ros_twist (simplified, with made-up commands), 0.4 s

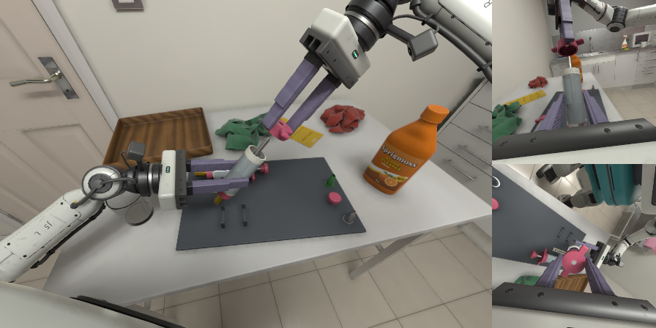R 461 29 1161, -27 50 -82, -60 58 56, 55. L 421 102 1044, 47 -87 -18, -88 -47 1, 45. Base. Head 14 45. Camera 149 20 1361, 68 17 -71, 24 -97 0

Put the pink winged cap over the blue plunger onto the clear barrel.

right_twist: {linear: {x: -0.005, y: 0.010, z: -0.015}, angular: {x: 0.01, y: -0.01, z: 0.01}}
right_gripper: {position: 0.045}
left_twist: {linear: {x: 0.000, y: 0.000, z: 0.000}, angular: {x: 0.00, y: 0.00, z: 0.00}}
left_gripper: {position: 0.035}
cmd_vel: {linear: {x: 0.000, y: 0.000}, angular: {z: 0.000}}
head: {pan: 0.00, tilt: 0.00}
